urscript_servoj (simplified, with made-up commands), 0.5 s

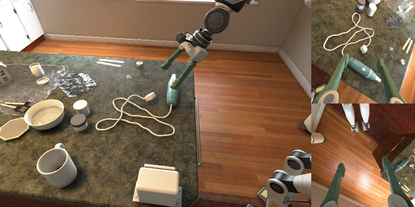R joints 170 4 -88 102 -81 53 -167, 354 7 411, 0 0 -100, 0 100 0, 124. L joints -30 145 40 108 -71 -11 49, 615 459 138, 33 44 -83, 93 -33 19, 95. Torso joints 471. Camera 185 864 556, 57 -44 -70, -61 -79 0
right: servoj([2.9603, 0.0660, -1.5389, 1.7744, -1.4189, 0.9250, -2.9132])
right: rq_move(0)
left: servoj([-0.5223, 2.5355, 0.7049, 1.8826, -1.2468, -0.1992, 0.8557])
left: rq_move(60)
set_torso([0.471])

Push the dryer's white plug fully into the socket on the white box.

right: servoj([2.9587, 0.0674, -1.5383, 1.7767, -1.4181, 0.9242, -2.9116])
left: servoj([-0.6045, 2.5233, 0.7447, 1.8797, -1.2195, -0.3381, 0.6525])
